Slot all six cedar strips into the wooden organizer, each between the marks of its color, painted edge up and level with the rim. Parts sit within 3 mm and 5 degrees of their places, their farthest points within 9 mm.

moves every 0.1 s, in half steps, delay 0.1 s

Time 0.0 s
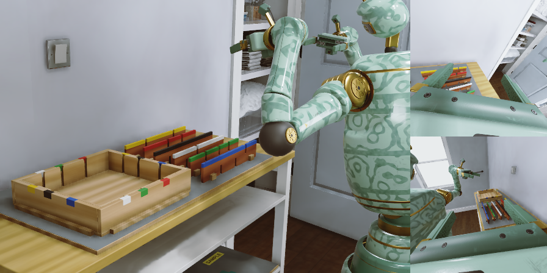C515 R602542733434507425425490565110e673600762 L531536647459529587590494544110e545582562

hold
B502503504
B506510513
R498500498 L498500498 B512519525
B518529537
B522536546
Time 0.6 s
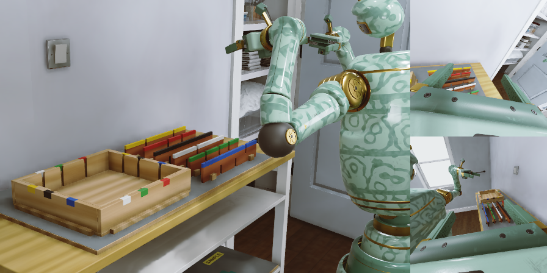C515 R588542728439507421421490560110e657600761 L523536638454529584587494550110e542582554

B524540551
B524541552
B523539550
B521535545
B517528536
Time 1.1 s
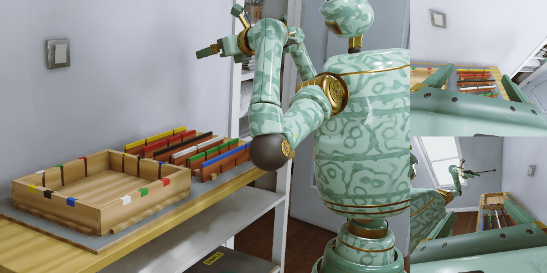C515 R550542709455507411411490545110e612600754 L501536609440529574576494564110e536582530

R504498502 B511519524
B505508511
hold
hold
hold
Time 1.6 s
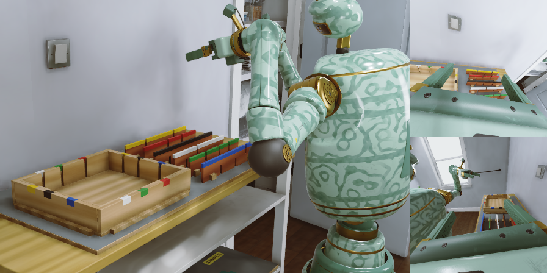C515 R542542704459507409409490541110e602600752 L498536602436529572574494568110e535582524

hold
hold
hold
hold
L500500500
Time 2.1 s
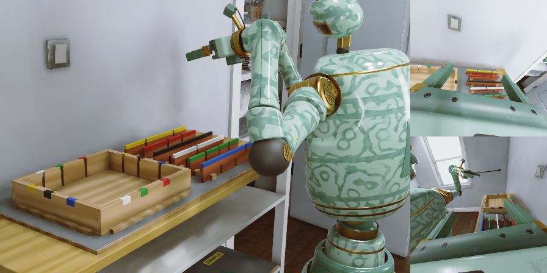C515 R542542703459507409409490541110e602600752 L498536602436529572573494568110e535582524

L498502500500502500500
L498504504498504498500
L497508506498504498500e494504504
L495512510498506496500e487508509
L493516513498508496500e487510511
L489518515496510496500e485512511
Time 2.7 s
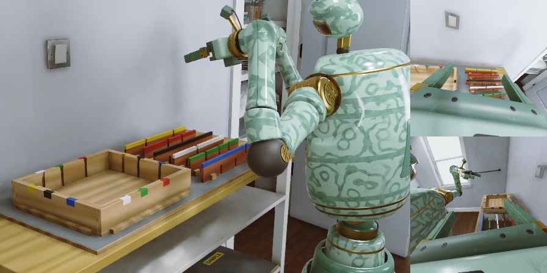C515 R542542703459507409409490541110e602600752 L497538603440531574576494565110e533583525

L490520519496512496500e483514513
L490522523496516496500e483510515
L490526529494518495500e479512516
L491530533492518495500e477508518
L493532537492520497500e474508524
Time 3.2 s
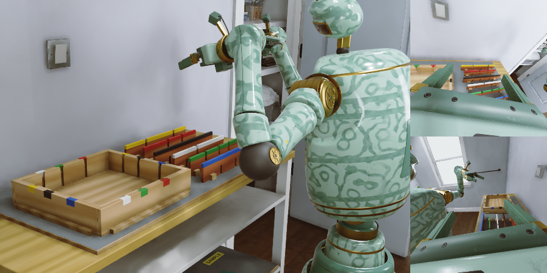C515 R542542703458507409409490541110e602600752 L493545610451537579584493554110e528586529

L493532541492522497500e472512524
L496534545492526497500e470510529
L498536548490526497500e470508527
L502538552488528499500e468504529
L507540556486530499500e465502533
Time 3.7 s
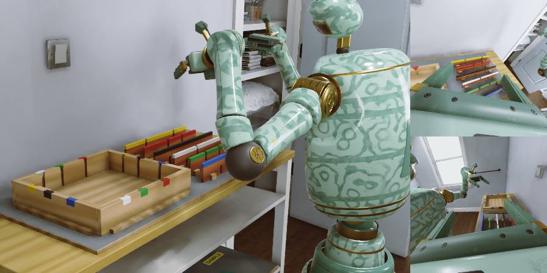C515 R541542703458507409409490541110e602600752 L492554621470545584593495536110e520588536

L509540557486532499500e465500535
L513542557486532501500e467498535
L517544557486532503500e469496533
L519546555484532503500e467492535
L521546552482532504500
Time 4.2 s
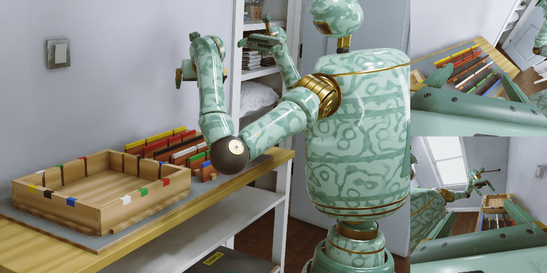C515 R541542703458507409409490541110e602600752 L494565637494556582600499509110e512587545

L522546550482532506500
L522546544482530506500e473482532
L521548538480530506500e474478528
L521548532481528508500e476474528
L519548529481528508500e476474528
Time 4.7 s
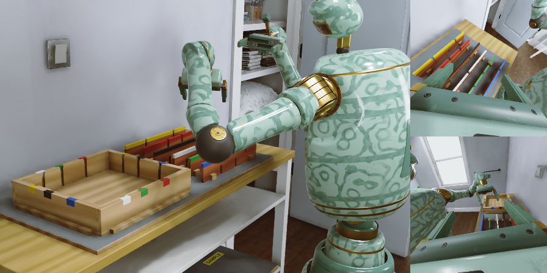C515 R542542703458507409409490541110e602600752 L500578649512570571598502480110e504582554

L516548521481526508500e480474524
L513546515480522506500e483472517
L511544509482520506500e485472517
L508540505483520508500e487474515
L506538501483518508500e489476513
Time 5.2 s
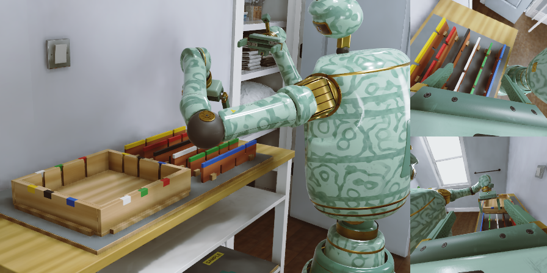C515 R542542703459507409409490541110e602600752 L503591654521581554591503459110e499575559

L502534498484514505500e491476513
L501532494486512505500e493480511
L499526494488512505500e495480508
L499522494488510505500e495482508
L499516494490506503500e496484504
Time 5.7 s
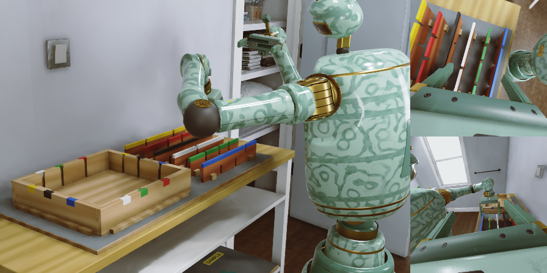C515 R541542703459507409409490541110e602599752 L503599653523589540585501448110e498569562

L499514494492504503500e496490504
L497508494496504502500e498492504
L500504496e500496502
L500500498
L502500500498500500500
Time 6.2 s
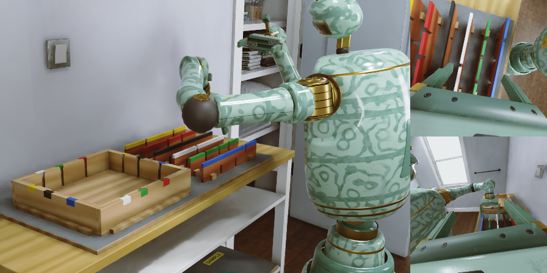C515 R541542703459507409409490541110e602599752 L503602652523591535583500445110e497567562

hold
L500498500500500500500
L502498498502500500460
L504498500500500500460
L506500501500500500460
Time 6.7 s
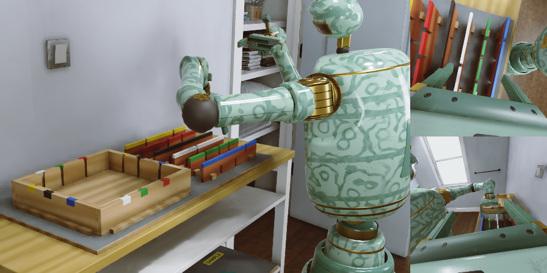C515 R541542703459507409409490541110e602600752 L503602652523591535583500445089e497567563

L510502505500500500460
L514506505500500502463
L517520507
L515536509
L513550511
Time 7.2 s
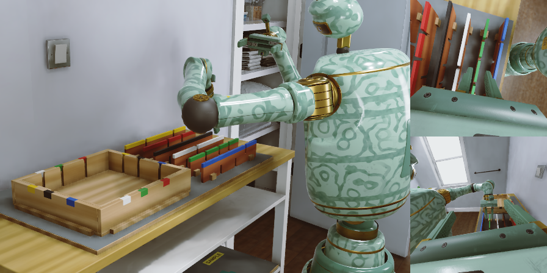C515 R542542703459507409409490541110e602599752 L506605653522591535583501445028e497569564

L511558513
L511560513
L509554511
L507544507
L504534506
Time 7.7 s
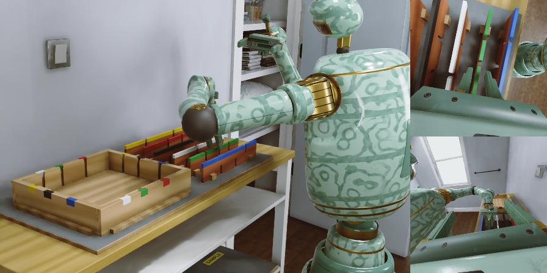C515 R541542703459507409409490541110e602599752 L509620657522591534583500445028e497576566

L502524504
L502514500
L500506500
hold
hold
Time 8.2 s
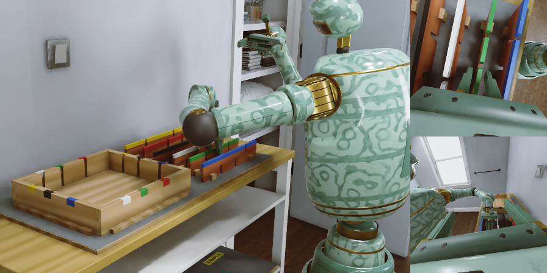C515 R541542703459507409409490541110e602599752 L509625657522591534583501445028e497578566

L502498498500500500472
hold
hold
hold
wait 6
L502486500
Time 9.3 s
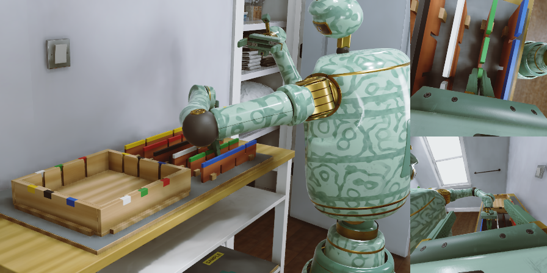C515 R541542703459507409409490541110e602599752 L509624657522591534583501445007e497578566

L502470498
L502446498
L500428498
L496418494500496500500
L489420487500492500500
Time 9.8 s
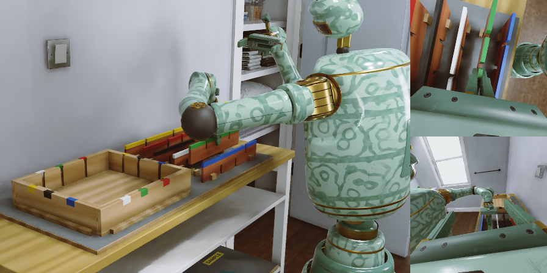C515 R542542703459507409409490541110e602600751 L509610657522591535584501445007e496572566

L469438469500482500500
L447460448500472500500
L428482430500460500500
L417494421500454500500
L415500417500450500500
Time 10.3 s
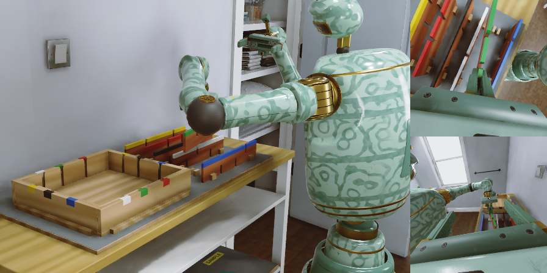C515 R541542703459507409409490541110e602600751 L494601643512591540596501471007e503567552

L412498415500450500500
L410498415500450502500
L410500415500452502500
L412500415500452500500
L412498413500450500500
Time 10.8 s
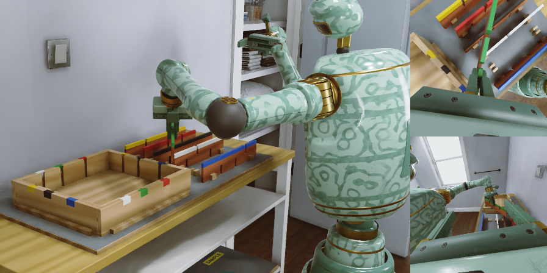C515 R541542703458507409409490541110e602600752 L473601622495591541599501510007e512564539

L410498413498450502500
L412500413498450502500
L412500413500450500500
L410498411500450500500
L410498411498452502500
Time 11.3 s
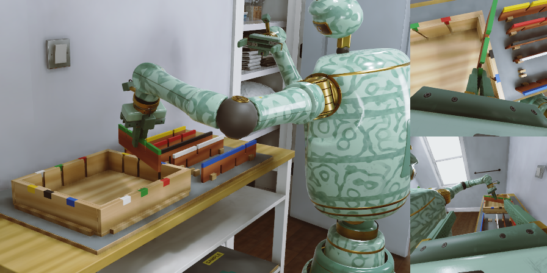C515 R541542703458507409409490541110e602600752 L448601596477591534583500556007e517563534

L412500415498452502500
L423504424498456502500
L434506435498464502500
L454506454500474502500
L472504472500484500500
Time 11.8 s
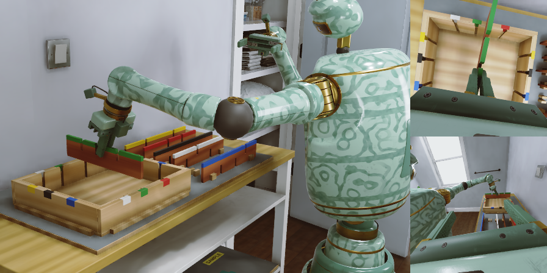C515 R541542703458507409409490541110e602600752 L430602577466591523558501581007e514564536

L487502489
hold
hold
hold
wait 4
L504502500
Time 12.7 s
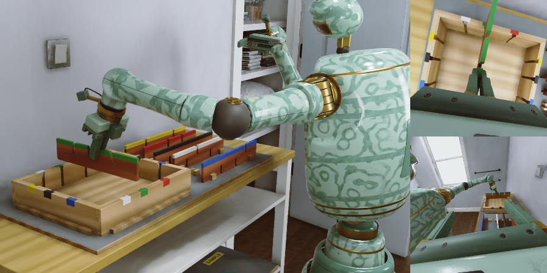C515 R541542703459507409409490541110e602599752 L428603576465591522556501583007e514564537

L506508497500498500500
L508512497
L508514497
L506514497
L504516498
